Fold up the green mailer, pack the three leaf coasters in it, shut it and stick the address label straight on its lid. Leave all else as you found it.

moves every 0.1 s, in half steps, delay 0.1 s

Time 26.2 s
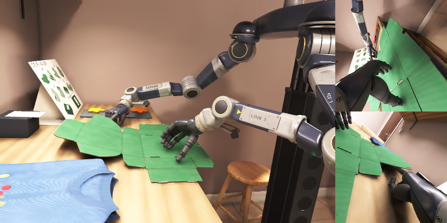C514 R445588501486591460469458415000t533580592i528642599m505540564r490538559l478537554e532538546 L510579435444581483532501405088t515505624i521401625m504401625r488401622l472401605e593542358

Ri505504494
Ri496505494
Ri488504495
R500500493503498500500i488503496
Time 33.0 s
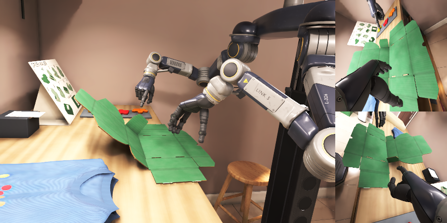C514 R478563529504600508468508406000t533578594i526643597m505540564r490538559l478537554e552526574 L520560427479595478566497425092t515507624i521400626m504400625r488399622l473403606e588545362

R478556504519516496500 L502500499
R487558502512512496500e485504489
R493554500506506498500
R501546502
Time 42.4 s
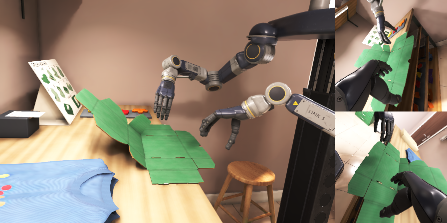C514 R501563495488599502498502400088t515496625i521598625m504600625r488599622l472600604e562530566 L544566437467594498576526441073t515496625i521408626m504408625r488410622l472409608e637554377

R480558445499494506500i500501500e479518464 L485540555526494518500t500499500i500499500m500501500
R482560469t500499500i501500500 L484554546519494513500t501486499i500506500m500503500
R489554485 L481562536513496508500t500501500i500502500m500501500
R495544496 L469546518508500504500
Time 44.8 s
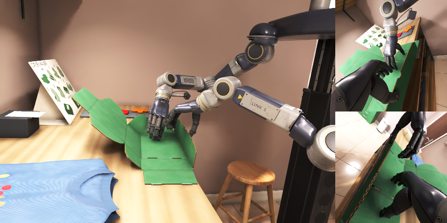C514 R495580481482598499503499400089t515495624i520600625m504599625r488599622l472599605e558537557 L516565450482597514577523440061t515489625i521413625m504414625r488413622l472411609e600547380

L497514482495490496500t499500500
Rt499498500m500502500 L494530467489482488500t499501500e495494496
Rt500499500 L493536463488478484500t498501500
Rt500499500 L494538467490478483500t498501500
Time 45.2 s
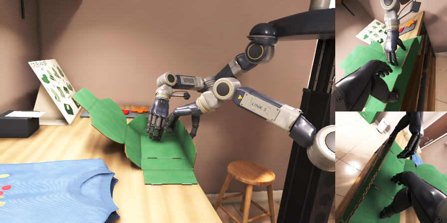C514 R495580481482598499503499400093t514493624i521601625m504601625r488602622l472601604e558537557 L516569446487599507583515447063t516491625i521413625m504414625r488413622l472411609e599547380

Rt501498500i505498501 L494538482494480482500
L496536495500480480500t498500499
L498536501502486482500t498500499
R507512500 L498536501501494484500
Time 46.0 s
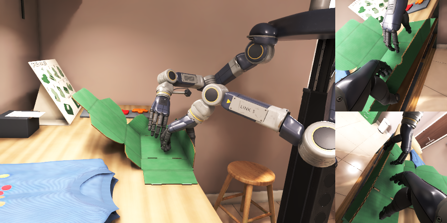C514 R496574481482598501504501400093t515492624i526599626m504601625r488602622l472601604e557534558 L515579443504600504592498462064t513493624i521414625m504415624r488413622l472411609e596547383

R511438509491520491500i496502499 Lm499496502
R510462510487528489500 Lt501499501
R508478511487530489500 Lt501499501m499495503
R510482510487530489500
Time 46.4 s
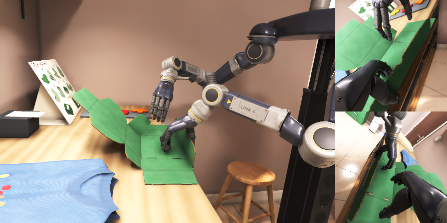C514 R499561483487599497488495401093t515493624i522601625m504601625r488602622l472601604e558532562 L515579443503600504592499462063t514493624i521414625m504416624r488413622l472411609e596547383

R510482510485530489500
R508484511486530491500 Lm499494503
R505490506493518493500e517504507 Lm499493503
R503496500498506497500e504496505
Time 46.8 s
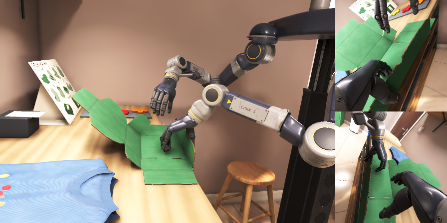C514 R501556486494599487463486408093t515493624i521601625m504601625r488602622l472601604e566536564 L515579443503600504592499462064t515493625i521413625m504416624r488413622l472411609e596547383

Lt501499500m499492503
hold
Rt500504500i500496500m500497500r500497500l500498501 Lm499491503
Rt500512500i500488500m500488500r500488500l500491504
Rt500512500i500488500m500488500r500488500l500491504 Lm498490503
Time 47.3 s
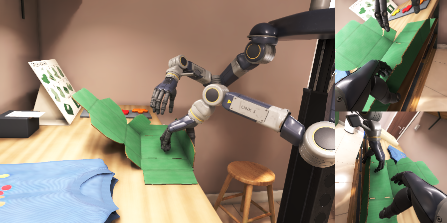C514 R502556486494599487462486409091t515494624i521600625m504601625r488601622l472601604e566536564 L515579443503600504592499462063t516493625i521413625m504416625r488413622l472411609e596547383

Rt500511500i500489500m500488500r500488500l500492503
Rt500507500i500495500m500493500l500492502 Lm498489503
Rt500510500i500495500m500497500r500494500l500493501 Lt499500500
Rt500501500i500498500m500498500r500498500l500497500 Lm499488503
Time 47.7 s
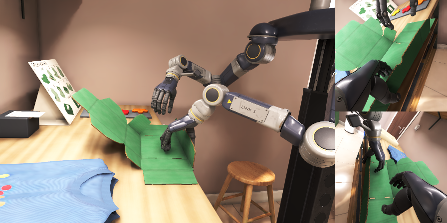C514 R502556486494599487462486408061t515509625i521585626m504585625r488586622l472587609e566536564 L515579443503600504592499462063t516493625i521413625m504416625r488413622l472411609e596547383

Rt500500499i500499500r500496500l500497500 Lm499488502
Rt501514498i500492499m500494499 Lm499487502
Rt500502500i500498500m500498500
Rt500508500i500495500m500497500 L503520498499500491500m499487502
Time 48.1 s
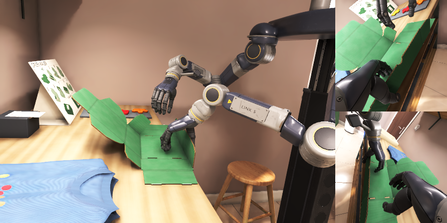C514 R502556486494599487462486408047t516518624i521579625m504581625r488582622l472583609e566536564 L515579443503600504592499462064t515493625i521413625m504415625r488413622l472411609e596547383

Rt499494501i500501501 Lm499486502
Ri500501500
Lt500500499
R498500501500502500500 Lm499486502
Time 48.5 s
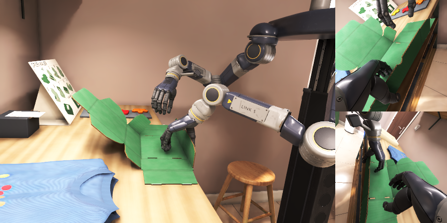C514 R502556486494599487462486408051t515514625i521580626m504580625r488581622l472583609e566536564 L515579443503600504592499462064t515493625i521413625m504415625r488413622l472411609e596547383

R501504509496514498500
R507508520490526497500 Lm499485502
R513510528489532498500
R520512530488532501500 Lt499500501
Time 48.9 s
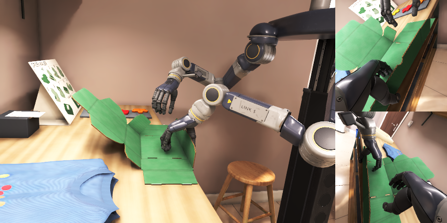C514 R503557489494598483450482415052t515513625i521580625m504580625r488581622l472583609e571539565 L515579443503600504592499462064t515493624i521413625m504415625r488413622l472411609e596547383

R546518533490518507500 Lm499484502
R572522534492500513500e628562459 Lt499499501
R556536519495490514500e602554443
R519558496497484507500e549532455 Lm499484502
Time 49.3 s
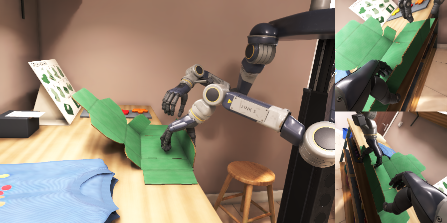C514 R514561496485596477444472422052t515513625i521580625m504580625r488581622l472583609e594551559 L515579443503600504592499462065t515494625i521413625m504414625r488413622l472411609e596547383

R488564487501480502500e493506487
R469550485503476498500
R461530484506472495500 Lt500499500
R457512482508466497500
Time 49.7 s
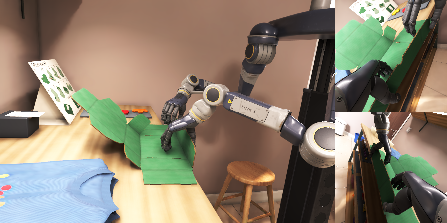C514 R511573493488596475458473414052t515513625i521580625m504580625r488581622l472583609e596554555 L515579443503600504593499462066t515493625i521413625m504412625r488413622l472411609e596547383

R456502473506464498500 Li500501500m500494501r500504500l500503500
R457500462506466498500 Lt500494500i500503500m501500500r500505500l500505500
R465500444503472500500 Lt501491500i500505500m501504500
R474498430498480501500t499502500 Lt500493500
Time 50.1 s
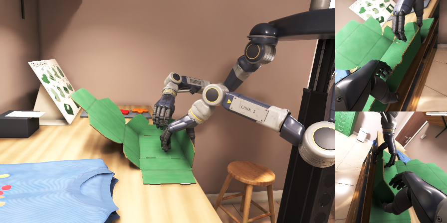C514 R501574484497598478484478404053t515512625i521580625m504580625r488581622l472583609e569544558 L514579443503600504593499462060t515489625i521416625m504412624r488418622l472416609e596547383

R493496426490488503500e464496474 Li500504500m500504501r500503500l500503500
R514494428484496505500 Lm500504501r500504500l500504500
R537496436482500503500t500503499 Lt500500499
R552498445482500503500 Lt500501500i500502500
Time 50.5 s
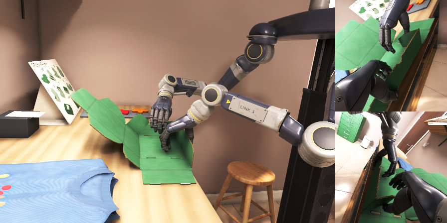C514 R502573470497595470489470405053t514512625i521580625m504580625r488581622l472583609e564544554 L514579443503600504592499462056t515486625i521416625m504413624r488421622l472419609e596547383

R524498478490502503500t501503499 Lt500502500
R477498516500506500500
R457500546503512498500e487484517 Lt500501500
R465500557502514499500t501500501 Lm500504501
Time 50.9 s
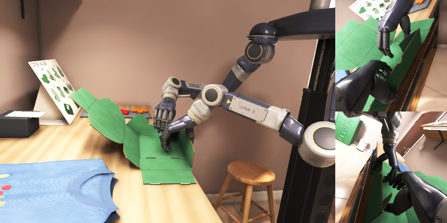C514 R503572468495594465487465407050t514515623i521580625m504580625r488581622l472583609e569548552 L514579443503600504592499462058t515488624i521417625m504413624r488422622l472420609e596547383

R487482564498512501500t501499501
R509456563491512501500
R522456568486514505500t500499500 Li500501500
R530474579486518505500e584526503
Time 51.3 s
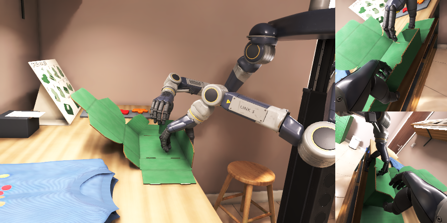C514 R501567482490592462477461411051t515514624i521580625m504580625r488581622l472583609e574548556 L514579443503600504593499462059t515489624i521417625m504413624r488422622l472420609e596547383

R533490587485522503500e593530489
R533498590485524503500e590530474
R522502561491516501500
R509502523498506501500
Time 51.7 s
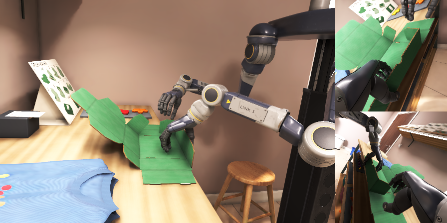C514 R507564502479586454464450421052t515513624i521580625m504580625r488581622l472583609e597556552 L514579443503600504593499462059t515489624i521417625m504413624r488422622l472420609e596547383

hold
hold
R506538525497508500500t500498500i500501500m500502500r500501500l500501500e521524450
R509572553496518501500t500494500i500506500m500507500r500506500l501503500e534544404
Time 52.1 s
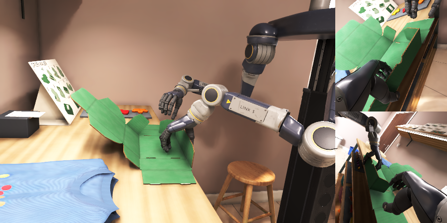C514 R508568505477586455462449423052t515513624i521581625m504580625r488581622l472583609e599558547 L514579443503600504593499462059t515489624i521417625m504413624r488422622l472420609e596547383

R496576550497518502500t500494500e516532417
R480562537498512501500e492514459
R466520517l500502500e475498506
R462470498500496500500
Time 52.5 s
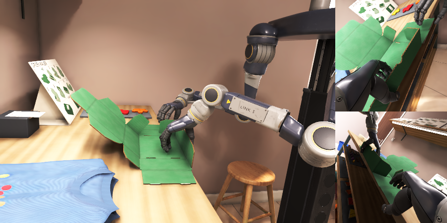C514 R505580513472585455455447428064t515508624i521586625m504587625r488587622l473586609e600562536 L514579443503600504592499462059t515489624i521417625m504413624r488422622l472420609e596547383

R477432485498486501500l499502500
R496416474495478504500
R509426464495470504500t498502500
R513444456498464501500
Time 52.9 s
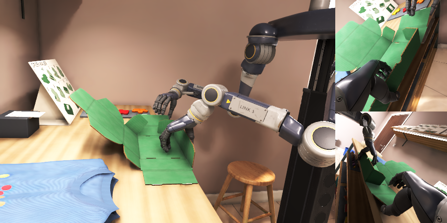C514 R501565509477583450466445424066t517505624i521586625m504587625r488587622l472589609e592558546 L514579443503600504593499462059t516489624i521416625m504413624r488422622l472420609e596547383

R514456451503462500500t498503500
R513462446507464500500t498504500
R514468441513466498500e444464528
R516472437518470497500t499504501e440462523
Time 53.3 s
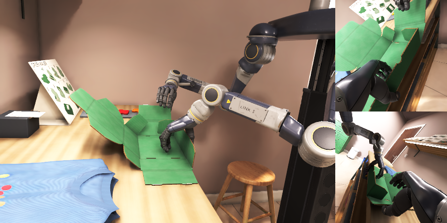C514 R504556499492586449488448415066t514505624i521586625m504587625r488587622l472589609e581552553 L514579443503600504593499462060t516489624i521416625m503412624r488422622l472420609e596547383

R516478434524476500500t500504501e439464515
R514482428530482500500t501504501
R514488421533488501500
R512494425530494500500
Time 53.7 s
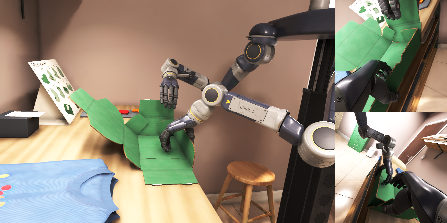C514 R508552482501596471504471404064t514508625i521586625m504587625r488587622l472589609e563541557 L514579443503600504593499462060t516489624i521417625m503413624r488422622l472420609e596547383

R502498476504500499500t501503500
R491502536477504499500
R484504566466506500500t501502499e555532507
R483506569463506500500e547524503
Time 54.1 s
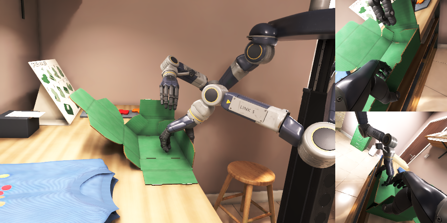C514 R507552483501594466503466406062t515509625i521586625m504587625r488587622l472589609e564542556 L514579443503600504593499462059t516489624i521417625m504412624r488422622l472420609e596547383

R478506575467506499500t501500499e534516503
R474508583474506499500t500499500e519504509
R470508591483506500500t500498500e505486521
R466508596488508501500e493476525
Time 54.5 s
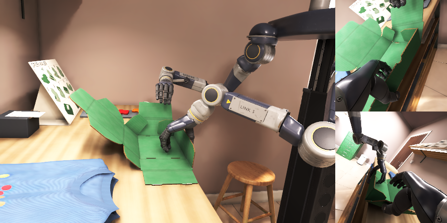C514 R501553503498583444498444417063t515509624i521586625m504587625r488587622l472589609e572545559 L514579443503600504593499462059t516489624i521417625m504412624r488422622l472420609e596547383

R465508595492508499500e484472522
R463508586495510494500e475470520
R465506557503512483500
R468502528510512476500t500499500
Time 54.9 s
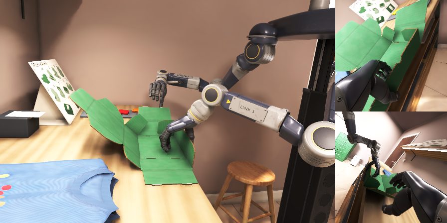C514 R493555521499580440488441420064t515508624i521586625m504587625r488587622l472589609e567538563 L514579443503600504593499462059t516489624i521417625m503413624r488422622l472420609e596547383

R469500515513514471500
R471502514515514469500
R471502514515514469500
R469502512513516471500
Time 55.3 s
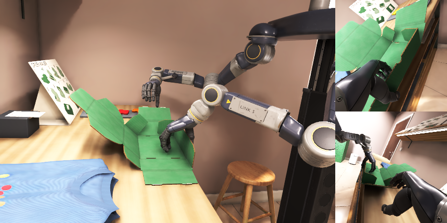C514 R487556525511584447470452417064t515507624i521586625m504587625r488587622l472589609e562533564 L514579443503600504593499462059t516489624i521417625m503413624r488422622l472420609e596547383

R471504508513516471500
R472508503512516472500
R473510493507518473500
R475514483504520472500
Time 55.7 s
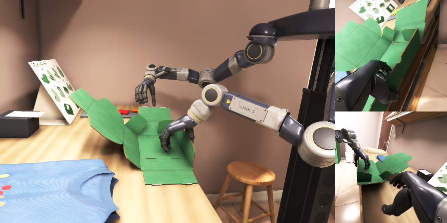C514 R481557527524584452450468419064t515507624i521586625m504587625r488587622l472589609e555527563 L514579443503600504593499462059t516489624i521417625m504413624r488422622l472420609e596547383

R478516476503522473500
R479516471500524473500
R480518470498524474500
R479520471500524476500
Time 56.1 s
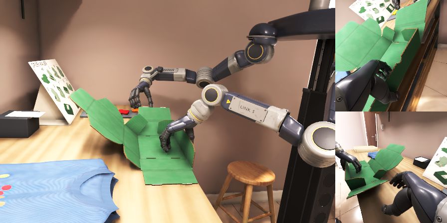C514 R475561521534577447430484431064t515507624i521586625m504587625r488587622l472589609e550526559 L514579443503600504593499462059t516489624i521417625m504413624r488422622l472420609e596547383

R479520471500524476500
R481520467498524474500
R479526458498522474500
R480534448497522475500
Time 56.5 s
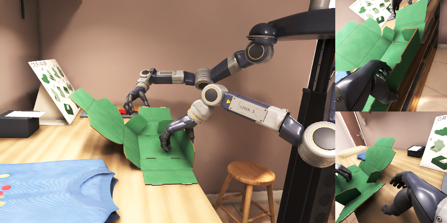C514 R471565514538570440418497443064t515507624i521586625m504587625r488587622l472589609e549527556 L514579443503600504593499462059t516489624i521417625m503413624r488422622l472420609e596547383

R480540438495522476500
R484540437496520478500
R491526460498512487500
hold
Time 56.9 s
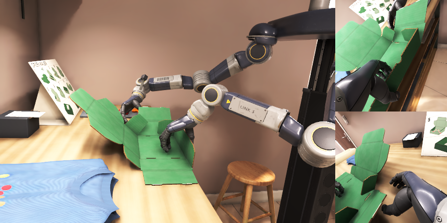C514 R467574501541561432411511456064t515507624i521586625m504587625r488587622l472589609e545530548 L514579443503600504593499462059t516489624i521417625m504413624r488422622l472420609e596547383

hold
hold
R506498461e500504497 L507516500501500484500
R509498424502498499500e502510489 L506514498503502480500
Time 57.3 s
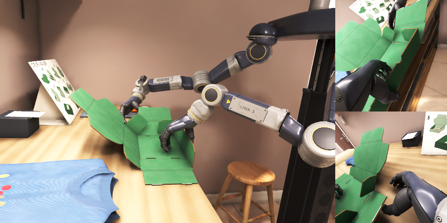C514 R466574500540561432410511457064t515507624i521586625m504587625r488587622l472589609e545530548 L514579443504600504593498462059t516489624i521417625m503412624r488422622l472420609e596547383

R510498411e499512481 L507514500501502484500
R512494417e498514484
R526482447498500501500
R541472475498500504500
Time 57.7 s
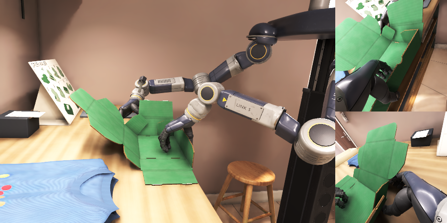C514 R469573482542561433411512456065t514507624i521586625m504587625r488587622l472589609e546533545 L514579443508600505592494462059t516489624i521418625m504413623r488422622l472420609e593545383

R549470492494502502500
R549476499493506497500t502500501
R540482501498506487500t503500501
R526484498504504478500
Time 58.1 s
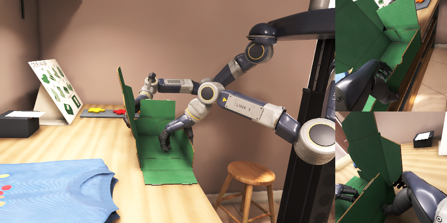C514 R478567481540559430410511458065t513507624i521588625m504587625r488587622l472589609e555539551 L514579443509600505592494462058t516489624i521418625m504413623r488422622l472420609e593545383

R510484497507502473500i500498500
R499484496510502470500t502503500m500499500r500495500l500495500
R498486494509508471500t502508500i500495500m500497500e472468503
R501488494505516479500t502513499i500493500m500495499
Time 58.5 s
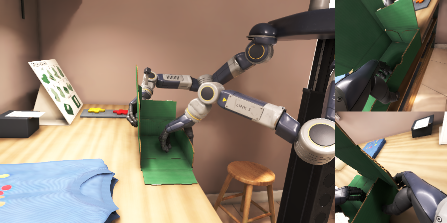C514 R480564481550553431414535463064t513508625i521587625m504588625r488583622l472584610e551533553 L514579443509599505592494462058t516489624i521418625m504414623r488422622l472420609e593545383

R505494494502526489500
R507496490499532496500t504508500m500494500r500498500l500498500
R511502487494534505500t504505500r500497500
R512506486491530514500t506503500i500498500l500498500
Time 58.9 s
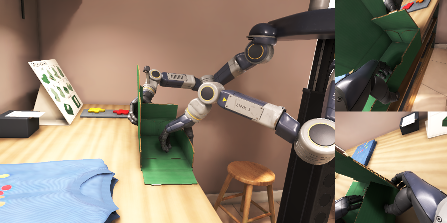C514 R480563480536550421409538482058t509511624i521583625m504586625r488581622l472582609e558538556 L514579443509600505592494462058t515489624i521419625m503414623r488422622l472420609e593545383

R513514488490518520500t506502501i500500501m500497500
R512524486492506523500t505503501i500499500m500497500r500497500l500497500
R509524486496502515500 L507516503
Rt499499500i500503500m500503500r500508500l500508500e512510496
